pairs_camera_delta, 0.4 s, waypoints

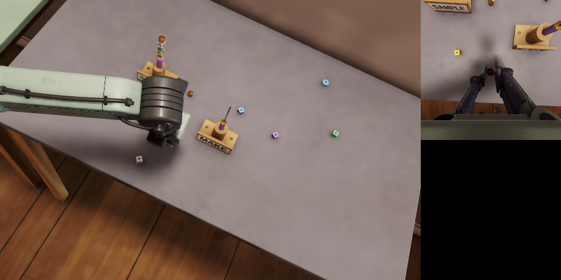R -94 -14 822, -7 17 98, 92 39 0, 16. Camera 818, 17 -41 -89

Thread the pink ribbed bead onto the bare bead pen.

position x=+64 y=-41 z=-61 rotation rx=-0.1 ry=+0.2 rz=+0.5 grip=-4
